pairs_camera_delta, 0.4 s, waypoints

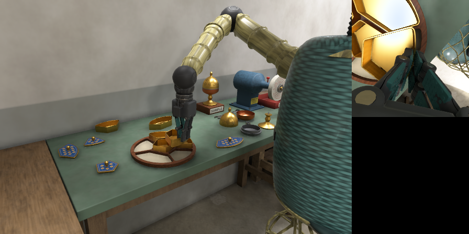R 31 73 957, 0 94 35, 80 21 -56, 5. Base. Camera 499, -1 -94 -34

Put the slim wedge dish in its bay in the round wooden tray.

position x=+14 y=+25 z=-2 rotation rx=-0.6 ry=-0.6 rz=-0.6 grip=-5 | base forward=+0 left=+0 turn_left=+0.0
